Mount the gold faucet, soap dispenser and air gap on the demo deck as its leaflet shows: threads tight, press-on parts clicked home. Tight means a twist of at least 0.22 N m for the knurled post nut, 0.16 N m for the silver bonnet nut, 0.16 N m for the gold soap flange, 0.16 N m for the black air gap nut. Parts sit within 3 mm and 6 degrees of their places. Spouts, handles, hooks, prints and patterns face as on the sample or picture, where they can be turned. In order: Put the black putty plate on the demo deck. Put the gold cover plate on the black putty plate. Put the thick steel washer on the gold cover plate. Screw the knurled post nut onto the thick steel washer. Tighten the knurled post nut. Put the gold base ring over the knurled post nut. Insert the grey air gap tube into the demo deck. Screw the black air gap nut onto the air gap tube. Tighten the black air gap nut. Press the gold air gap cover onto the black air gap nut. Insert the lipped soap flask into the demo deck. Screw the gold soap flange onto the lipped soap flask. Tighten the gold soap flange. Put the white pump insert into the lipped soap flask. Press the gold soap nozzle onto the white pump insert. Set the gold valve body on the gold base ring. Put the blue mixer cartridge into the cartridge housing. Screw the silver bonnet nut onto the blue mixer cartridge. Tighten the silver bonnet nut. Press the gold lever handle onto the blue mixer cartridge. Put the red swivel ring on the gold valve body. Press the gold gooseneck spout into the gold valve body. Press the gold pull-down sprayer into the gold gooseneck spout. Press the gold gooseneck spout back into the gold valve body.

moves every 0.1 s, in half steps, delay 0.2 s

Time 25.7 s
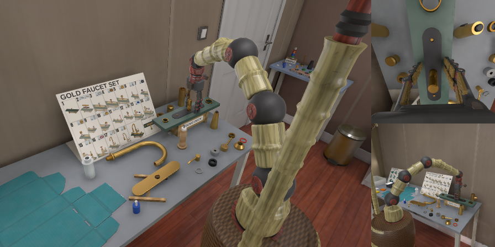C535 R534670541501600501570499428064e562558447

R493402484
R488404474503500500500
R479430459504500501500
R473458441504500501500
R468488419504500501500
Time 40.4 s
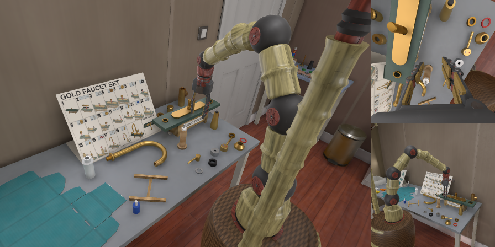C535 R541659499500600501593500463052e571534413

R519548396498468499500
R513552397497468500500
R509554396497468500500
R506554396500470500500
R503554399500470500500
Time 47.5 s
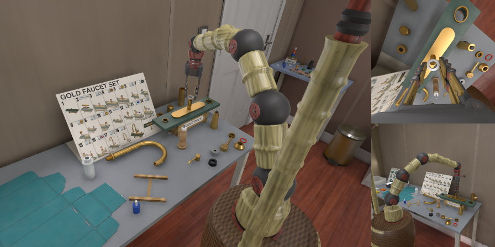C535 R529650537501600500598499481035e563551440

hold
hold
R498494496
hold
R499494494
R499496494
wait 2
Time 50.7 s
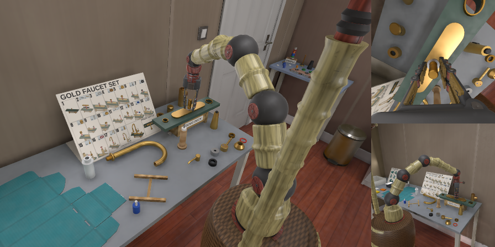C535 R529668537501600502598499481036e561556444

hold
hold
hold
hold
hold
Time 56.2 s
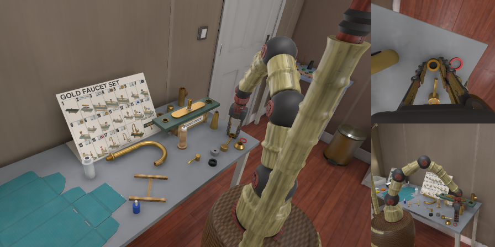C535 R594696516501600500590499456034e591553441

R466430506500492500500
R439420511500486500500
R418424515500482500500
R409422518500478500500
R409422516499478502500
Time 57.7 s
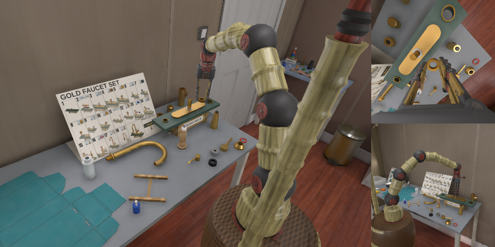C535 R538646533501600499600499498034e567546436

R461518512502492501500
R479512506
R493504499
hold
R500496497
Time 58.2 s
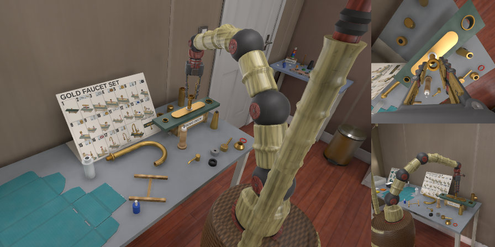C535 R529649536501600500600499504034e562551440

hold
hold
hold
hold
R500502497
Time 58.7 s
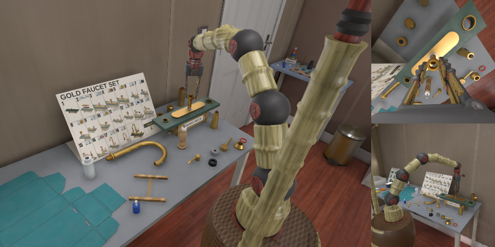C535 R529650536501600500600499504034e562551440

R498510499
R497516500
R498516499
R500522497
R501530496
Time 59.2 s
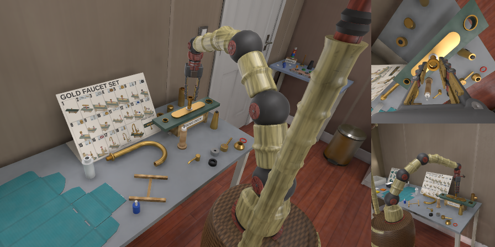C535 R529653537501600500600499504034e562552441

R500540497
R500544497
R500540497
R500530497
R500516497
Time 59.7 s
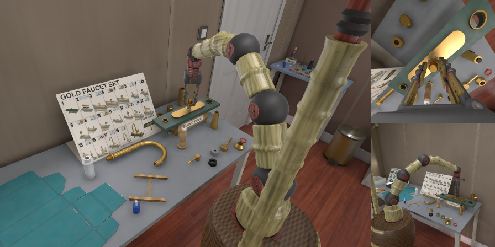C535 R529664537501600500600499504034e561555444

R500508497
R500508497
hold
hold
R500508497500524500500
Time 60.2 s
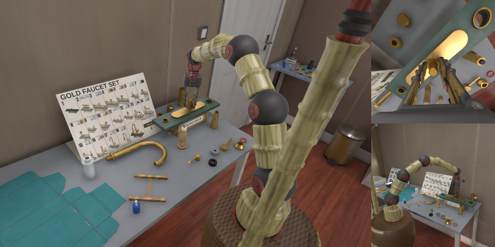C535 R529665537501600500600499504034e561556444

R500506497500552500500
R500506497500582500500
R500504497500602500500
R500504497500614500500
R498502496500618500500
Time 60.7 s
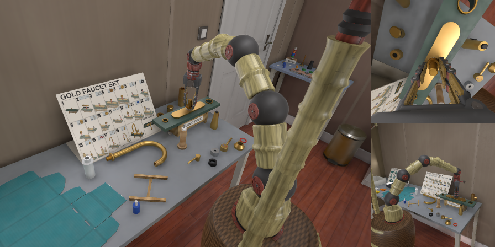C535 R529665537501600500589499455034e561556444

R498502496500618500500
R498502499500616500500
R498500499500616500500
R498500499500618500500
R498500499500618500500
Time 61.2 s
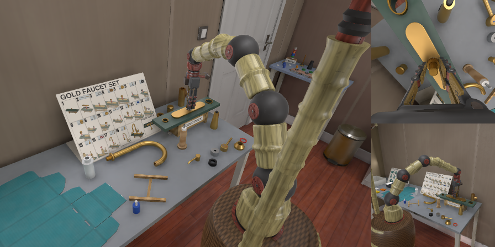C535 R529665537501600500509500400034e561556444

R498500499502618501500
R498500499502616501500
R498500499502616501500
R498500499500618500500
R498500499500618500500
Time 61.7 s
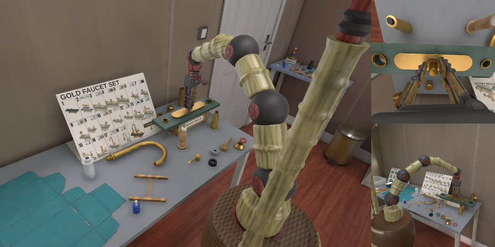C535 R529665537501600500420501440034e561556444

R498500499503616500500
R498500499503616500500
R498500499503618500500
R500500500500618500500
R500500500500616500500
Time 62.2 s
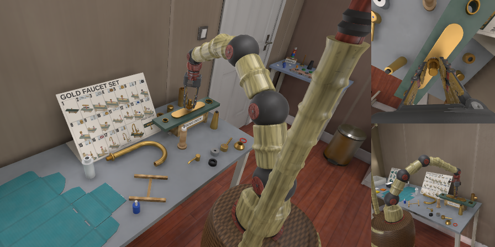C535 R529665536501600500407501537034e561556444

R500500500500616500500
R500500500501618498500
R500500497501618498500
R500500497501616498500
R501500498500616500500
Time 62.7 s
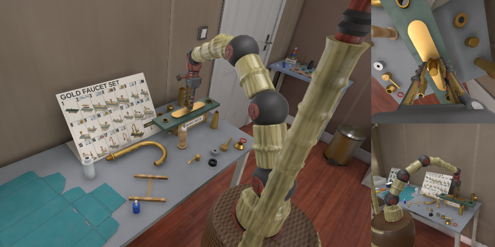C535 R529666536501600500493500600034e561556444

R501498498502618501500
R500500497500614500510
R500500497500596500509
R500498497501568498500
R500498497500516500500
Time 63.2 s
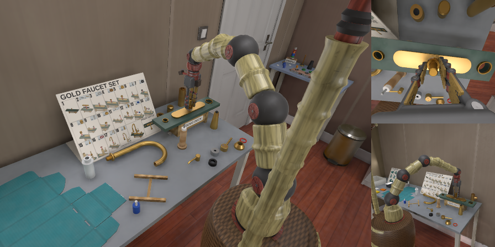C535 R529666537501600500576499565034e561556444

R500498497500466500500
R501496496500422500500
R501494496502396501500
R500494497500384500500
R500496497500384500500
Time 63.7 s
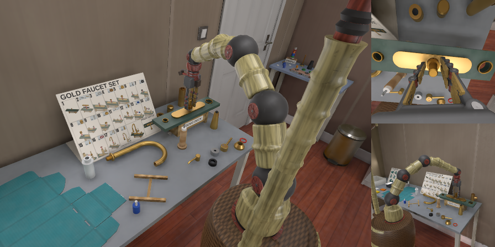C535 R529666537501600500544500590043e561556444

R500498497500384500500
R500496497500384500500
R501494498500384500500
R500496497500384500500
R501498496500382500500
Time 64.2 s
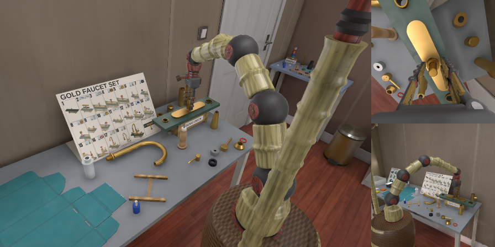C535 R529666537501600500438501578043e561556444

R500496497500382500500
R500496497500384500500
R500496497500384500500
R501496496500384500500
R501496498500384500500
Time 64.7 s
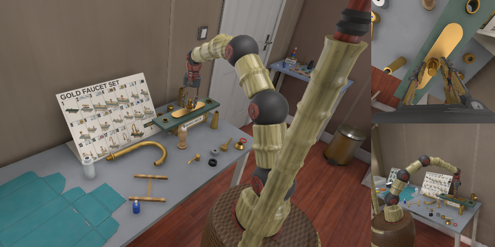C535 R529666537501600500400501497043e561556444

R501496498500384500500
R500498497500384500500
R500496497500384500500
R500496497500382500500
R500496497500382500500
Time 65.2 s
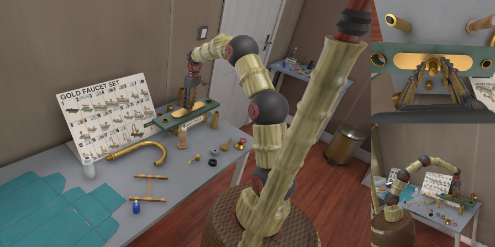C535 R529666537501600500460500408043e561556444

R500496497500384500500
R500496497500384500500
R500496497502384501500
R500496497502384501500
R501496496500384500485
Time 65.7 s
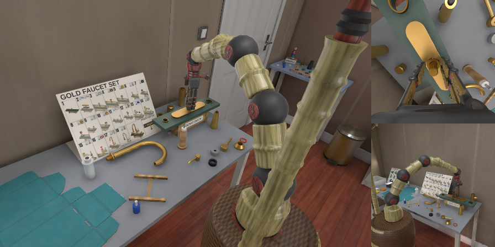C535 R529666537501600500558500418043e561556444

R500496497500384500500
R500496497500386500500
R500496497500404500500
R500496497500426500500
R500496497500458500500
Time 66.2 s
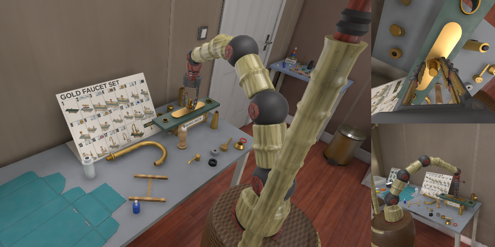C535 R529666537501600500600499492043e561556444

hold
hold
hold
R500496497502500501492
hold
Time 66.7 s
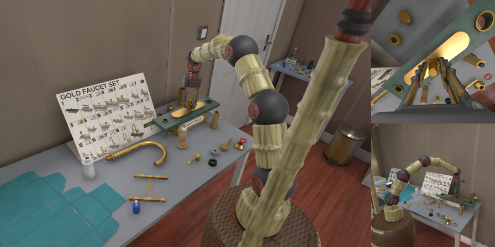C535 R529666537501600500599499511035e561556444

hold
R500496497500526500500
R500496497500554500500
R500496497500584500500
R500496497500604500500
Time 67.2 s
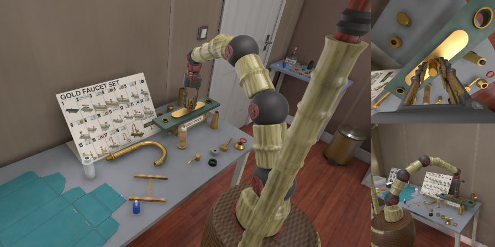C535 R529666537501600500599499486035e561556444

R500496497500614500500
R498496496500616500500
R498496496500618500500
R498496499501618498500
R498496499501616498500
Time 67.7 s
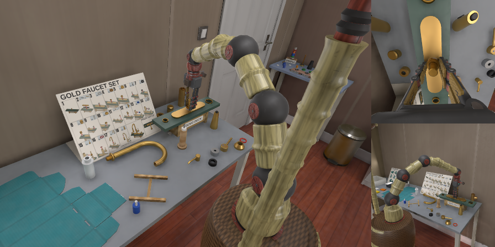C535 R529666537501600500541499409035e561556444

R498496499500616500500
R498496499502618501500
R500496497502618501500
R498496499502616501500
R498496499502616501500
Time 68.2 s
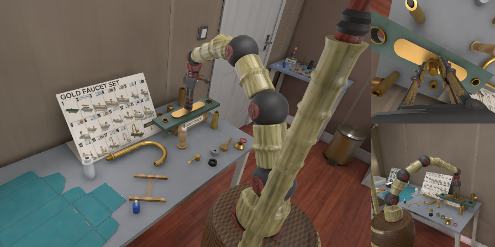C535 R529666537501600500443500418035e561556444

R498496499502616501500
R498496499503618500500
R498496499501618498500
R500496497501616498500
R500496497503616500500
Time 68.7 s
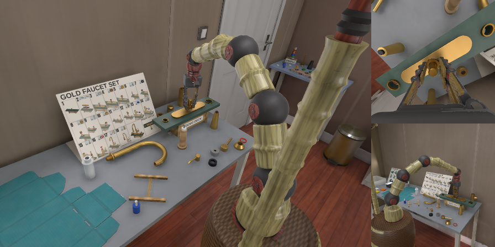C535 R529666537501600499400501506035e561557444

R500496497503618500500
R500496497500618500500
R500496497500616500500
R500496497500616500500
R500496497500616500500
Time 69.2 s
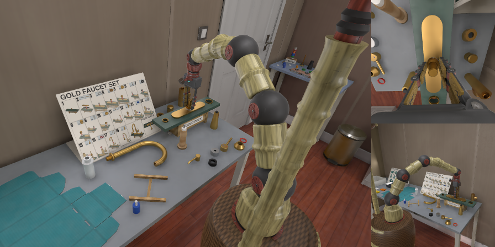C535 R529666537501600500445501583035e561556444

R500496497500618500504
R500496497500618500500
R500496497500618500500
R500496497500614500510
R500496497501596498509
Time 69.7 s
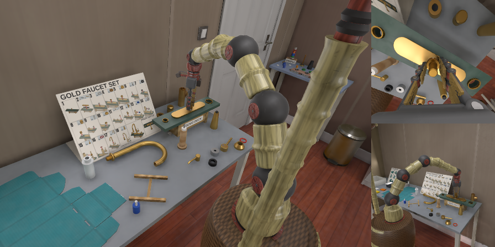C535 R529666537501600500544500590035e561556444

R500496497501568498500
R500496497500516500500
R500496497500464500500
R500496497500420500500
R500496497500396500500
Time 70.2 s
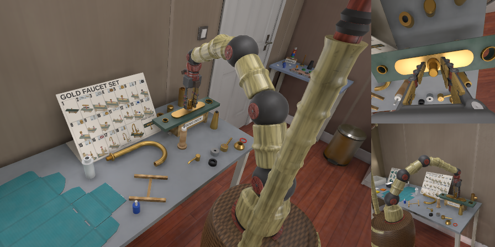C535 R529666537501600500568499573044e561557444

R500496497500386500500
R500496497500384500500
R501496496500384500500
R501496496500382500500
R500496497500382500500
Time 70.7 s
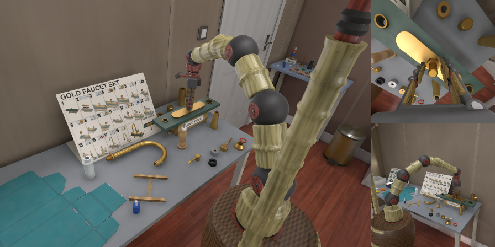C535 R529666537501600500485500599044e561556444

R500496497500384500500
R500496497500384500500
R500496497500384500500
R500496497500384500500
R501498498500384500500
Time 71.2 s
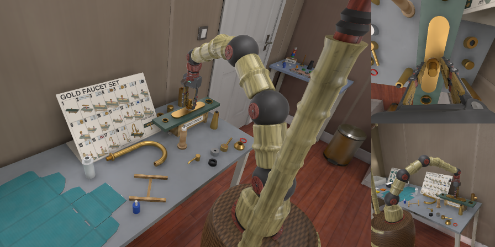C535 R529666537501600500404501528044e561556444

R501498498500384500500
R500496497500384500500
R500496497500384500500
R500496497500384500500
R500496497501384498500
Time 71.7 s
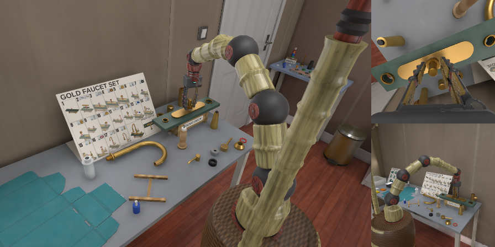C535 R529666537501600500419500441044e561556444

R500496497501382498500
R501496496500382500500
R501496496500384500500
R500496497500384500500
R500496497500384500500
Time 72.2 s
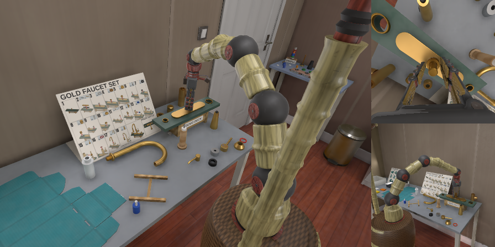C535 R529666537501600500509500400044e561556444

R500496497500384500500
R500496497500384500485
R500496497500384500500
R500496497500386500500
R500496497500404500500
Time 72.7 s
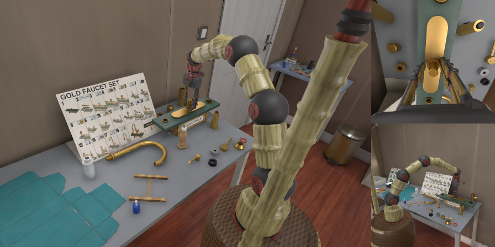C535 R529666537501600500594499466044e561557444

R500496497500428500500
R500496497500460500500
R500496497502484501500
hold
hold
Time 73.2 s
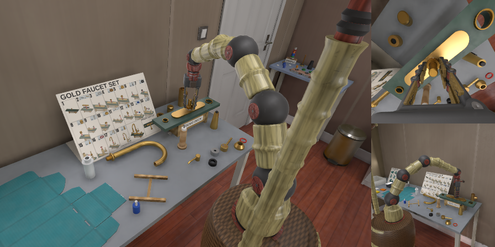C535 R529666537501600500600499509035e561557444

R500496497500500500492
hold
hold
R500496497500526500500
R500496497500554500500
R500496497500584500500
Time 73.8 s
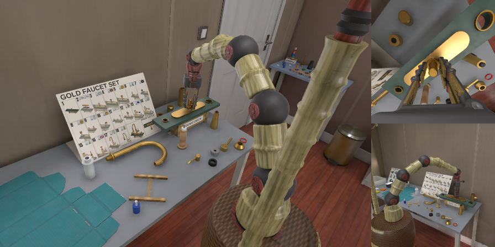C535 R529666537501600500600499504035e561556444

R500496497500604500500
R500496497500614500500
R498496499500616500500
R498496499500616500500
R498496499500618500500
